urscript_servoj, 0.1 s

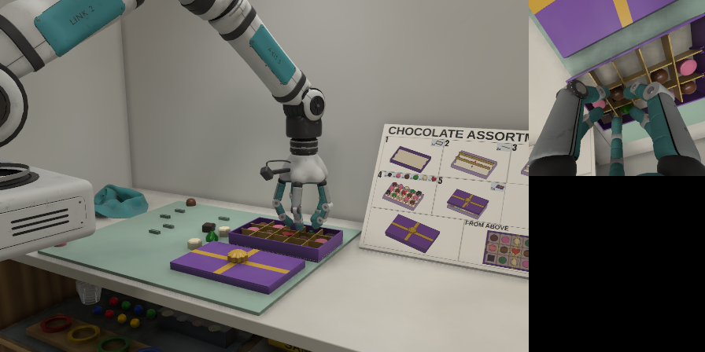R joints 9 48 85 0 47 -30, 665 -95 72, 0 0 -100, 93 36 0, 44, tips 0 -31 146, 28 -9 146, 17 24 146, -18 24 146, -29 -9 146. Torso joints 734. Base. Camera -185 -714 401, 74 64 -21, 65 -76 -1
servoj([0.1570, 0.8314, 1.4831, 0.0007, 0.8270, -0.5300])
rq_move(184)
set_thumb([0.000, -0.031, 0.146])
set_index([0.028, -0.009, 0.146])
set_middle([0.017, 0.024, 0.146])
set_ring([-0.018, 0.024, 0.146])
set_little([-0.029, -0.009, 0.146])
set_torso([0.734])
set_base([0.000, 0.000, 0.0000])

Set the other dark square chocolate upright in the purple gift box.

servoj([0.0695, 0.7938, 1.5541, 0.0011, 0.7946, -0.2858])
rq_move(180)
set_thumb([0.000, -0.032, 0.146])
set_index([0.029, -0.010, 0.147])
set_middle([0.018, 0.025, 0.147])
set_ring([-0.018, 0.025, 0.147])
set_little([-0.030, -0.009, 0.147])
set_base([0.000, 0.000, -0.0002])
